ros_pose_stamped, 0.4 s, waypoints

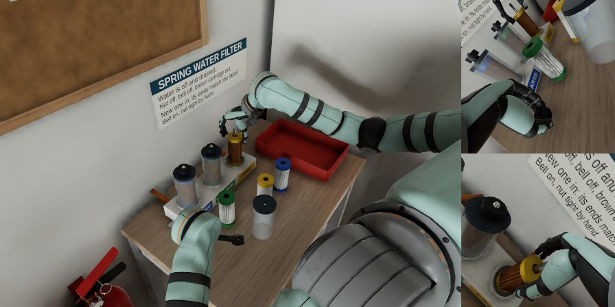R 589 22 137, 0 0 -100, 93 38 0, 59, tips 13 3 105, 18 74 106, 3 75 105. L 386 245 40, 0 0 -100, -92 39 0, 21, tips 14 -23 104, 19 -56 105, 4 -58 104. Base. Camera -13 420 670, 65 -42 -64, -55 -84 -1
right_pose: {position: {x: 0.5891, y: 0.0218, z: 0.1374}, orientation: {x: 0.559, y: 0.829, z: -0.001, w: 0.002}}
right_gripper: {position: 0.0590}
right_thumb: {thumb_x: 0.0126, thumb_y: 0.0030, thumb_z: 0.1047}
right_index: {index_x: 0.0180, index_y: 0.0741, index_z: 0.1055}
right_middle: {middle_x: 0.0033, middle_y: 0.0750, middle_z: 0.1055}
left_pose: {position: {x: 0.3855, y: 0.2449, z: 0.0403}, orientation: {x: -0.552, y: 0.834, z: 0.000, w: 0.000}}
left_gripper: {position: 0.0208}
left_thumb: {thumb_x: 0.0136, thumb_y: -0.0234, thumb_z: 0.1037}
left_index: {index_x: 0.0186, index_y: -0.0560, index_z: 0.1046}
left_middle: {middle_x: 0.0038, middle_y: -0.0577, middle_z: 0.1045}
base: {forward: 0.0000, left: 0.0000, turn_left: 0.000}

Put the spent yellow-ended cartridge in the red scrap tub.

right_pose: {position: {x: 0.5887, y: 0.0213, z: 0.1176}, orientation: {x: 0.558, y: 0.830, z: 0.001, w: 0.001}}
right_gripper: {position: 0.0355}
right_thumb: {thumb_x: 0.0126, thumb_y: 0.0130, thumb_z: 0.1048}
right_index: {index_x: 0.0180, index_y: 0.0622, index_z: 0.1055}
right_middle: {middle_x: 0.0033, middle_y: 0.0636, middle_z: 0.1055}
left_pose: {position: {x: 0.3855, y: 0.2449, z: 0.0403}, orientation: {x: -0.552, y: 0.834, z: 0.001, w: 0.000}}
left_gripper: {position: 0.0061}
left_thumb: {thumb_x: 0.0149, thumb_y: -0.0454, thumb_z: 0.0957}
left_index: {index_x: 0.0166, index_y: -0.0415, index_z: 0.0994}
left_middle: {middle_x: 0.0042, middle_y: -0.0493, middle_z: 0.1014}
base: {forward: 0.0000, left: -0.0002, turn_left: 0.000}
